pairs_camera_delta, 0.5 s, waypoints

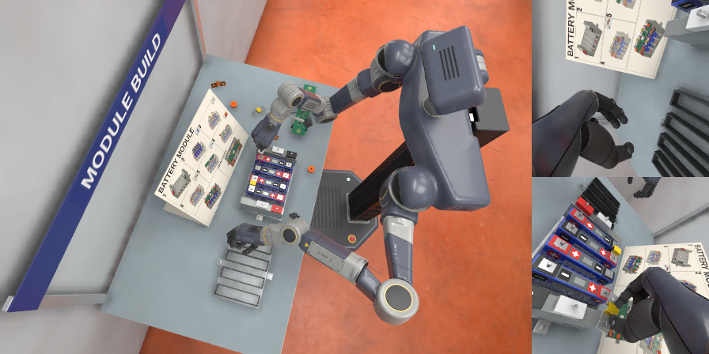R -12 -122 1207, -23 21 95, -49 82 -30, 5, tips 15 32 124, 16 58 125, 7 45 63, -10 43 56, -22 42 51. L -85 230 1053, -40 71 58, 80 58 -16, 29, tips 15 -25 124, 23 -68 125, 6 -69 125, -10 -40 66, -22 -39 60. Base. Camera 1244, 5 -33 -94

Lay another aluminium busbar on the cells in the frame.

R: position x=-13 y=+53 z=-15 rotation rx=+0.2 ry=-4.3 rz=-13.3 grip=-5 thumb thumb_x=+1 thumb_y=+13 thumb_z=-4 index index_x=+2 index_y=-14 index_z=-5 middle middle_x=+0 middle_y=+0 middle_z=+0 ring ring_x=+0 ring_y=+0 ring_z=+0 little little_x=+1 little_y=-1 little_z=+0 | L: grip=+1 thumb thumb_x=+0 thumb_y=+0 thumb_z=+0 middle middle_x=+0 middle_y=+0 middle_z=+0 ring ring_x=+0 ring_y=+0 ring_z=+0 little little_x=+0 little_y=+0 little_z=+0 | base forward=+0 left=+0 turn_left=+0.0
